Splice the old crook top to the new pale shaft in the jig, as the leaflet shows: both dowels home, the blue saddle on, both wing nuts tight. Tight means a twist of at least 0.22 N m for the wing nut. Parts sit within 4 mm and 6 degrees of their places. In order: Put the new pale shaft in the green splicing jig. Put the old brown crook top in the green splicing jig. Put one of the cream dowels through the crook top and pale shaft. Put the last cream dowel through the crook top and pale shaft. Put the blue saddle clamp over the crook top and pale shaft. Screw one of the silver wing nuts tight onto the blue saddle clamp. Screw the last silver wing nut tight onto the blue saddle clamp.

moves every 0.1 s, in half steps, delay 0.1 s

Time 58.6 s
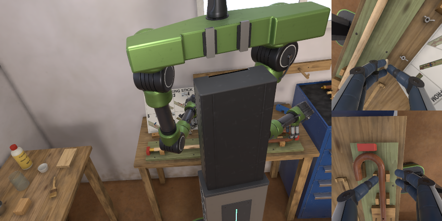C537 R642764510500600500504500400035t500473645i512526646m488526646e570696448 L506758545500600498460502592000t500508645i512491647m488494645e477697451

L623498457499512498500
L622498456498512496500
L622500456497512499500
L622502456497512499500
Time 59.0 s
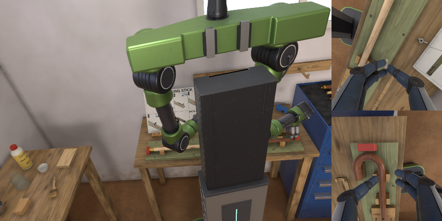C537 R642764510500600500504500400035t500473645i512526646m488526646e570696448 L528758537500600497467503594000t500508645i512491647m488494645e482696453

L622506456497514499500
L622508456497514499500
L622510456497512499500
L620512456499512498500
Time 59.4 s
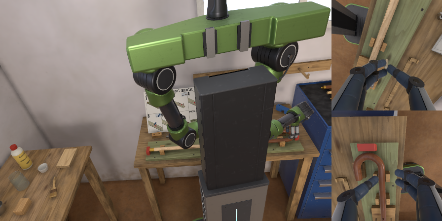C537 R642764511500600500504500400035t500473645i512526646m488526646e570696448 L550759530499600496475504597000t500508645i512491647m488494645e491694457

L620514456499512498500
L618516455499512498500
L607516460497510499500
L589516465499510498500
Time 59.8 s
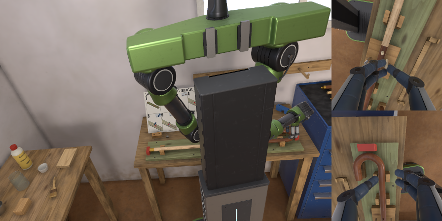C537 R642764510500600500504500400035t500473645i512526646m488526646e570696448 L572762523499600495482504598000t500508645i512491647m488494645e504690462

L565512475499508498500
L542506482
L522502491499502498500
hold
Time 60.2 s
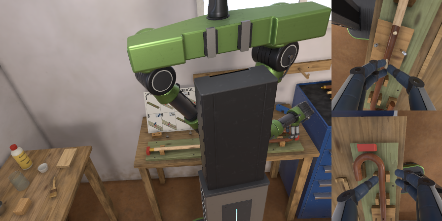C537 R642764510500600500504500400035t500473645i512526646m488526646e570696448 L585764518499600495487505599000t500508645i512491647m488494645e514685464

hold
hold
hold
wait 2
L497500499
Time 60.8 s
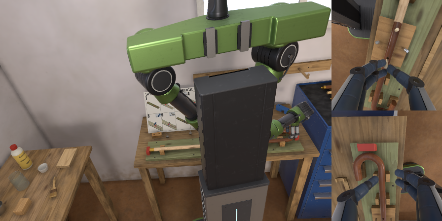C537 R642764510499600500504500400035t500473645i512526646m488526646e570696448 L586765518499600494487505599000t500508645i512491647m488494645e515684464

L497502499
L498506501
L498510501498500501500
L498512501
L498510501
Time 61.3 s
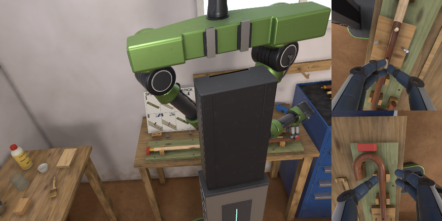C537 R642764510500600500504500400035t500473645i512526646m488526646e570696448 L586766518499600494487506599000t500508645i512491647m488494645e516684465

L497510499
L499508498
L499508498
L499508498
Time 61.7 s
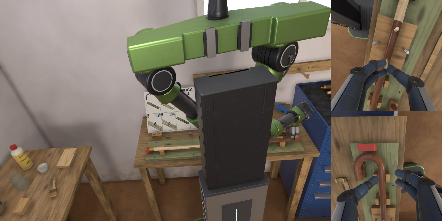C537 R642764510500600500504500400035t500473645i512526646m488526646e570696448 L586768518499600493487506599000t500508645i512491647m488494645e517683465

L499506498
hold
L497502497
hold
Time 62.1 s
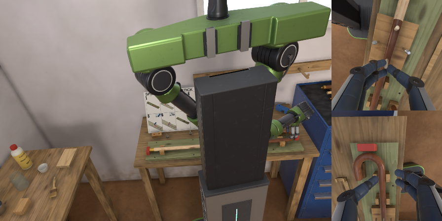C537 R642764510500600500504500400035t500473645i512526646m488526646e570696448 L586769518499600494487506599000t500508645i512491647m488494645e518683466

hold
L499498498
hold
hold
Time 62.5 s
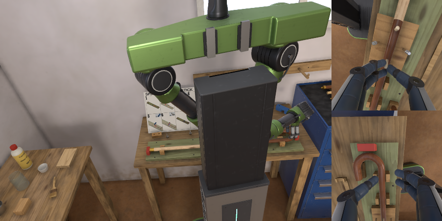C537 R642764510500600500504500400035t500473645i512526646m488526646e570696448 L586769518499600494487506599000t500508645i512491647m488494645e518683466

hold
L497500499
L497504499
L497508497i500506498
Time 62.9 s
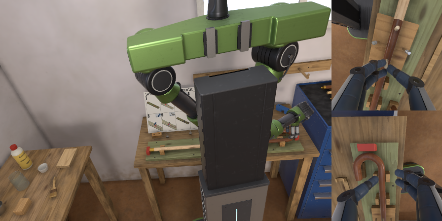C537 R642764510500600500504500400035t500473645i512526646m488526646e570696448 L586769518499600494487506599000t500508645i512491647m488494645e518683466

L498514496
L498516496
L499518498t500498499i500504498
L499514498t500499500i500501500
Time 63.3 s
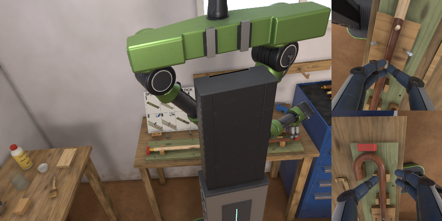C537 R642764510500600500504500400035t500473645i512526646m488526646e570696448 L586772518499600493487506599000t500508645i512491647m488494645e519682466

L499510498t500501500i500499500m500499500
Lt500502500i500498500m500497500
R497498499499498498500 Lt500504500i500497500m500496500
R497496503499496498500 L497496499t500505500i500496500m500495500
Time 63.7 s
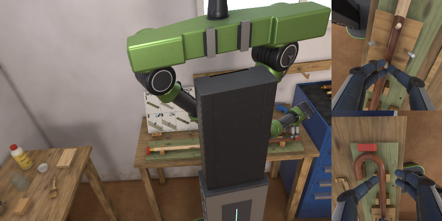C537 R642764510500600500504500400035t500473645i512526646m488526646e570696448 L586774518499600493487506599001t500509646i512489647m488493645e520681467

R495492513500492496500t500495500i500505500m500505500 L497490499t500508500i500494500m500492501
R492488527501486493500t500487500i500513500m500513500 L493476499m500493501
R487484542502480488500t500479500i500521500m500520500 L485466500500496500500i500497499m500495501
R483482557502474484500t500475500i500525500m500525500 L465458504500492500500
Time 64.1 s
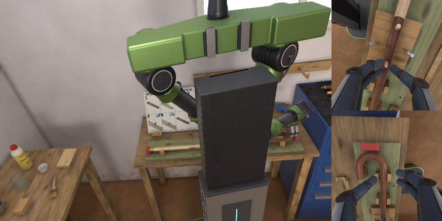C537 R642763513502600500508500400046t500468645i512530646m488531646e570696448 L586773518499600494487506599015t500517646i512484647m488486646e519682466

R478484568505468481500t500474500i500525500m500524500 L441458509500484500500
R479488574507464480500t500476500i500521500m500521500 L411464515502478499500m500499500
R479494574507464480500i500514500m500514500 L389472520502472499500
R482498566506468482500i500510500m500510500 L373480523503468501500
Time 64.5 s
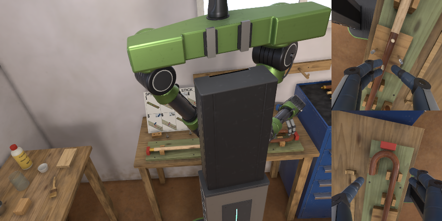C537 R639761524512599503526500403107t500437646i512560647m488560647e573697447 L578765520500600494479506598018t500518646i512483646m488484646e509688463

R484502554505474487500 L367484525501466502500t500504500i500496500m500496500
R489502537505482491500 L366488526501466502500
R493502525504488494500 L366492526501464502500
L367494523503464501500m500498500
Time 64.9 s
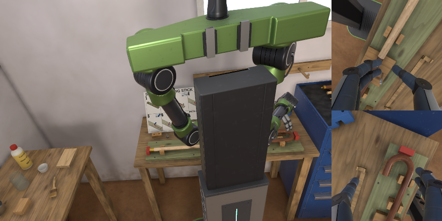C537 R636761535520598509542499409124t500429646i512570647m488570647e576697449 L555762525501600495460505592023t500521646i512480646m488481646e494694458

L367496523503464501500
L365498524503466501500
L366502526501466502500
L365504524502466504500
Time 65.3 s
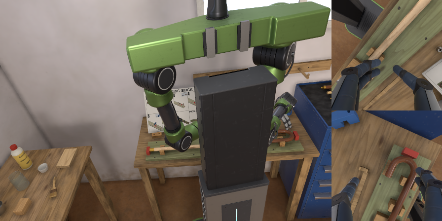C537 R636761537522597510544500410125t500429646i512571647m488570647e577697449 L531762529502600496441505581026t500522646i512479646m488479646e483696453

L367506525502466504500
L367508525503466503500
L367510525503466501500
L367512525503466501500
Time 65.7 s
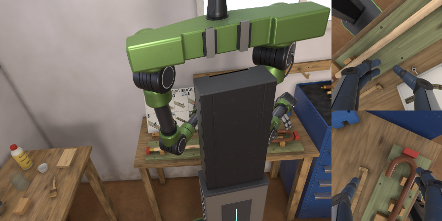C537 R636761537521597510544500410125t500429646i512571647m488570647e577697449 L508763534502600497426504567026t500522646i512479646m488479646e477697449

L367514523501466502500
L367518523502466504500
L367520525502466504500
L368520527502464504500
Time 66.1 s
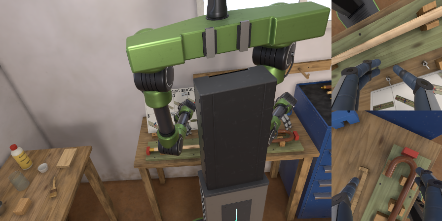C537 R636761537521597510544500410125t500429646i512571647m488570647e577697449 L484765538503600498413503550026t500522646i512479646m488479646e475697448

L368522527502466504500
L370524526502466504500
L369528524502466504500
L370530526502466504500
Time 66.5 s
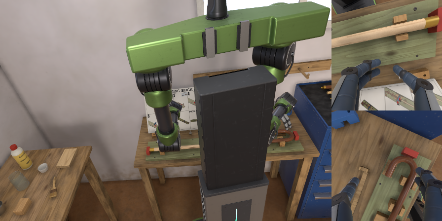C537 R636761537521597510544500410125t500429646i512571647m488570647e577697449 L461769543502600499405502530026t500522646i512479646m488479646e473697453

L374534524502466504500
L384532524502470504500
L400530520502474504500
L424522514501480502500
